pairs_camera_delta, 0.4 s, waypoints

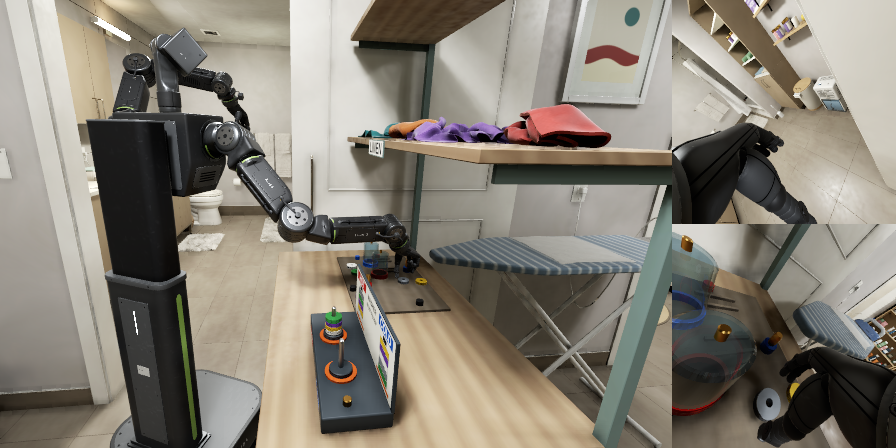R 231 163 1099, -2 96 27, 77 -16 62, 60, tips 13 3 105, 20 75 106, 5 75 105, -8 34 55, -18 33 50. L -406 -400 1394, -2 96 27, -31 25 -92, 81, tips 13 10 103, 18 -89 104, 3 -90 105, -11 -90 102, -24 -88 86. Base. Camera 493, 2 -96 -27

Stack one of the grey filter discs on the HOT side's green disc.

R: position x=+0 y=+23 z=+6 rotation rx=-0.4 ry=+0.7 rz=+0.1 grip=-12 thumb thumb_x=+0 thumb_y=+5 thumb_z=+0 index index_x=+0 index_y=-6 index_z=+0 middle middle_x=+0 middle_y=-7 middle_z=+0 ring ring_x=+0 ring_y=+0 ring_z=+0 little little_x=+0 little_y=+0 little_z=+0 | L: position x=+0 y=+0 z=+0 | base forward=+0 left=+0 turn_left=+0.0
